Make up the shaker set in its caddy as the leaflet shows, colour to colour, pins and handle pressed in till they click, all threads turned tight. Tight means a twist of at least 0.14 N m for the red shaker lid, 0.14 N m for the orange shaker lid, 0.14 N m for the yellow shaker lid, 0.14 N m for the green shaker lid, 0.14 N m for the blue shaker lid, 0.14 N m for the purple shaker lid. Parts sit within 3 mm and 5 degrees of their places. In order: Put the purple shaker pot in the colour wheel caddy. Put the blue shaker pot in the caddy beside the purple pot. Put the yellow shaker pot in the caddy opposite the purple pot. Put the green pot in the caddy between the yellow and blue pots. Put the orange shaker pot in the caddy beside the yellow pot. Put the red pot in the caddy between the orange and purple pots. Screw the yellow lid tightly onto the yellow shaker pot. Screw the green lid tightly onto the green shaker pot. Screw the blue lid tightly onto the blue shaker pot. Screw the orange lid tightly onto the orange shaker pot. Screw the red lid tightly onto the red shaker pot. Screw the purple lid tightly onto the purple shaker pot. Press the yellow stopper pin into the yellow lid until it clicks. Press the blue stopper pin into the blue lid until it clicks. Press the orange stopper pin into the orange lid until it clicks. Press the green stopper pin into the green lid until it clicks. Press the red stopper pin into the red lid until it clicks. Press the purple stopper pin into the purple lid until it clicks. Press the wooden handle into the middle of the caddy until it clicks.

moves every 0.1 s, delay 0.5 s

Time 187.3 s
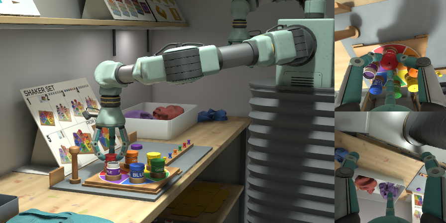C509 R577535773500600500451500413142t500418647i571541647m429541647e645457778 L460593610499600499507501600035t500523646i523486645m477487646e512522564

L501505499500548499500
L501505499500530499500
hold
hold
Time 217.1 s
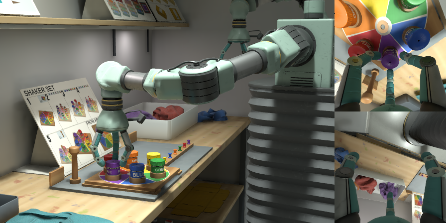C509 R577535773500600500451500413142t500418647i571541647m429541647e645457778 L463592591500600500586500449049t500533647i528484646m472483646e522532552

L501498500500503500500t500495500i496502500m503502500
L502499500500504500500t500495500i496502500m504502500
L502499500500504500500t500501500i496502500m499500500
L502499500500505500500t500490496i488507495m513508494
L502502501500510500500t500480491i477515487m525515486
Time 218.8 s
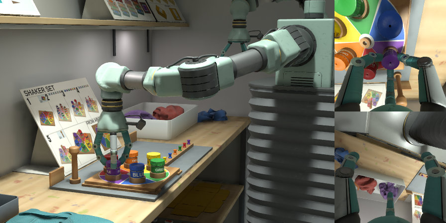C509 R577535773500600500451500413142t500418647i571541647m429541647e645457778 L463593591500600500505500400035t500526646i521487645m478488645e522530552

L502504501500571500500
L502506501500571500500
L502508501500571499500
L503509501500570499500
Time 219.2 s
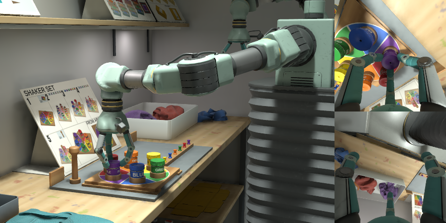C509 R577535773500600500451500413142t500418647i571541647m429541647e645457778 L463593591500600500430500428035t500526646i521486645m478488645e521527552

L503511501500568499500i472519482m531518480
L503511500500560499500t500475488i470518481
L503511500500551499500
L503510499500541499500t500474487i469519480m531519479
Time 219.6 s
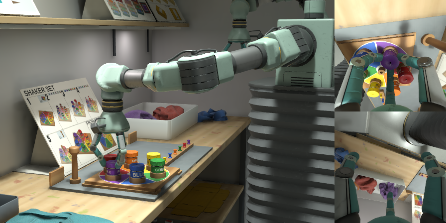C509 R577535773500600500451500413142t500418647i571541647m429541647e645457778 L463593591499600500400499503035t500526645i521486645m479488645e521526552

L503510499500534499500
L502510499500531498500
L502510498500530498500
L502510498500530499500
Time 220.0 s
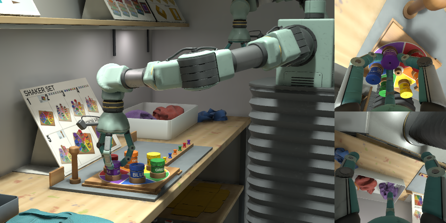C509 R577535773500600500451500413142t500418647i571541647m429541647e645457778 L463594591499600500432499573034t500525645i522486645m480487645e521524551

L502510498499528499500
L502510498499523499500
L502509498499517499500
L502509498500512499500
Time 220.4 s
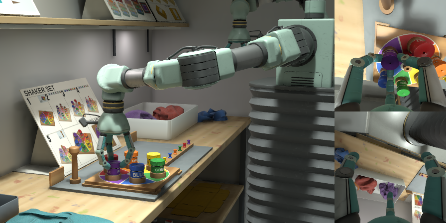C509 R577535774500600500450500413142t500418647i571541647m429541647e645457778 L463594591499600500469499595034t500525645i521485645m479488645e521524551

L502509498500510499500
L502510498500510499500
L502510498499510499500
L502510498499510499500
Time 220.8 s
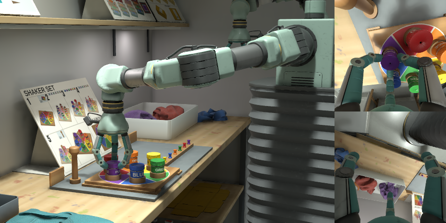C509 R577535774500600500450500413142t500418647i571541647m429541647e645457778 L463594591499600500501500600034t500525645i521485645m479487645e521523551

L502510498499510499500
L501510497499510499500
L501510497499510500500
L501510497500510500500
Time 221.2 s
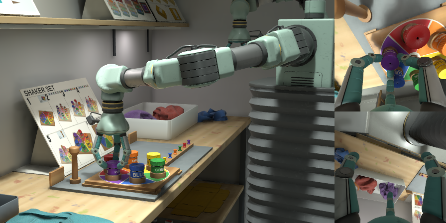C509 R577535774500600500451500413142t500418647i571541647m429541647e645457778 L463594591499600501514499599034t500525645i520485645m479488645e521523551

L502509497500510500500
L501510497500510499500
L501510497499510499500
L501510497499510499500
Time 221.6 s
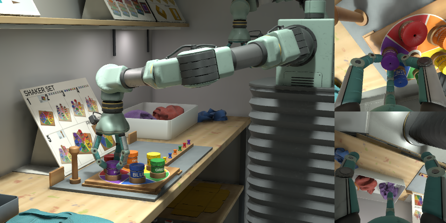C509 R577535774500600500451500413142t500418647i571541647m429541647e645457778 L463594591499600500525500597034t500525645i520485645m478488645e520523552

L501509497499510499500
L501510497499510499500
L501510497499511499500
L501510497500517500500
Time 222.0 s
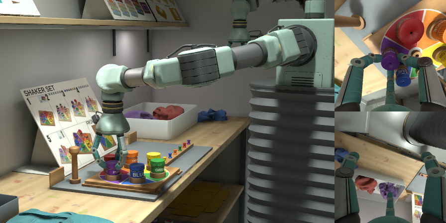C509 R577535774500600500450500413142t500418647i571541647m429541647e645457778 L463594591499600501536500593034t500525645i520485644m478488645e521523551

L500510497500523500500
L500510497500527500500
L500510498499529500500
L499510498499529500500
